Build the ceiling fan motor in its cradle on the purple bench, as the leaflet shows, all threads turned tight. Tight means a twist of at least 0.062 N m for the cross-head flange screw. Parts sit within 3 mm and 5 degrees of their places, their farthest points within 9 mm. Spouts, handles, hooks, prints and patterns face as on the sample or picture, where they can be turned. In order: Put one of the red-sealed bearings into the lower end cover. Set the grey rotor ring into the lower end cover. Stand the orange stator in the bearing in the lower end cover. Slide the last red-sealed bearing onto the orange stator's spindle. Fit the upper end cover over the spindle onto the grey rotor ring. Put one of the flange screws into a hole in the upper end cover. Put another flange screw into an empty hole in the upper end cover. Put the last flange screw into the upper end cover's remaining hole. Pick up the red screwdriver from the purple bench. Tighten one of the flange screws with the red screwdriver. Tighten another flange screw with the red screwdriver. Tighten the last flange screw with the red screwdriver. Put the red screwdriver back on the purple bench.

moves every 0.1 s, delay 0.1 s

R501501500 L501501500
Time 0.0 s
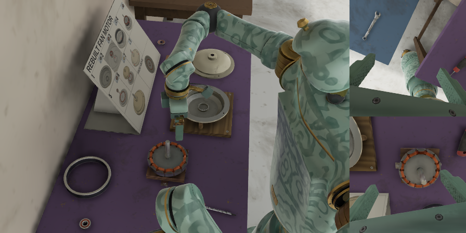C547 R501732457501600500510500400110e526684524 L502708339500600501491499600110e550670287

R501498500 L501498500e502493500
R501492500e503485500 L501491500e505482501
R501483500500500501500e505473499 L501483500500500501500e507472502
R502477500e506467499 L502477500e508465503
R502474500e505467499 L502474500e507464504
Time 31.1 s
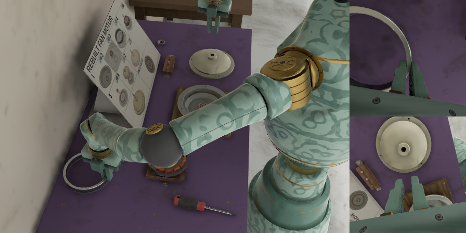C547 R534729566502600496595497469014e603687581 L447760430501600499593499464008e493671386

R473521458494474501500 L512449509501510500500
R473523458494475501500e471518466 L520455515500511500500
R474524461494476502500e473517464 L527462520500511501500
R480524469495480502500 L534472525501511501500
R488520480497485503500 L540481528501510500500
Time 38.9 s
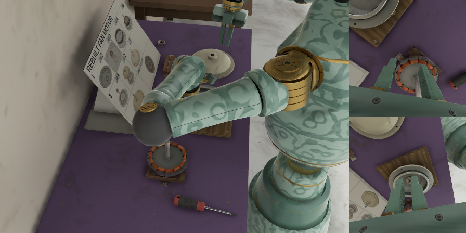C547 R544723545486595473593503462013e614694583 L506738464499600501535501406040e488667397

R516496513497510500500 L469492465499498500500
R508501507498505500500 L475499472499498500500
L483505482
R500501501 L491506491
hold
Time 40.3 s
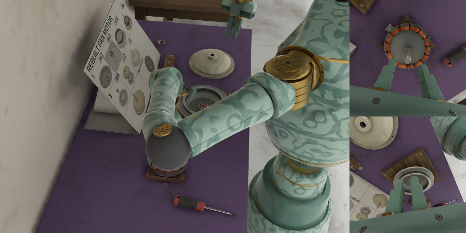C547 R550720549483594470587500451013e624691586 L493737449500600500538500407040e497663379

hold
hold
L500508500
L500515500
L501519500
L501519500
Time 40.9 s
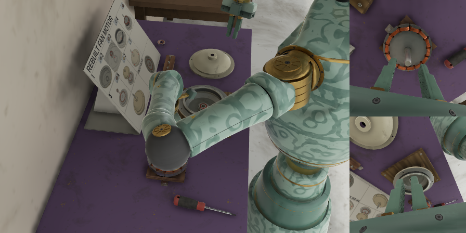C547 R550720549483594470587500451013e624691586 L493739449500600500538500407040e496664379

L501519500
L500519499
L500518499
L501516500
L501509500
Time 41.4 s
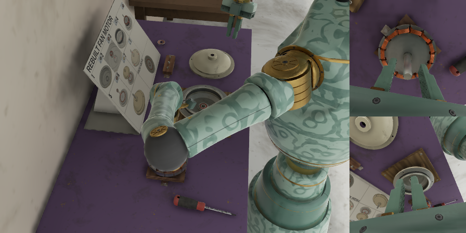C547 R550720549483594470587500451013e624691586 L493749448500600500538500407040e495668382

L500503500
L500501500
hold
hold
L500501500500500500460
hold
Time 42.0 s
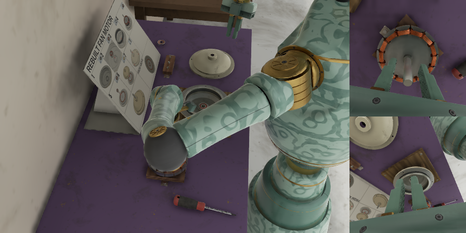C547 R550720549483594470587500451013e624691586 L493752449500600500538500407039e495669382

hold
hold
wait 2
L500491500
L501481501
L505470509
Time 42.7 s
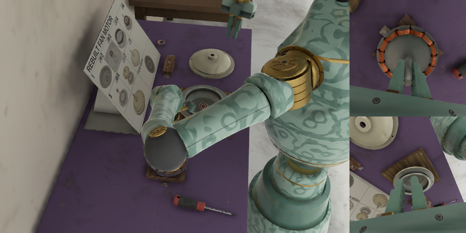C547 R550720549483594470587500451013e624691586 L493752449500600500538500407013e495668382

L512463520
L518469533
L522480541e483497541
L525488545500500500500e482497550
L525492545e485497553
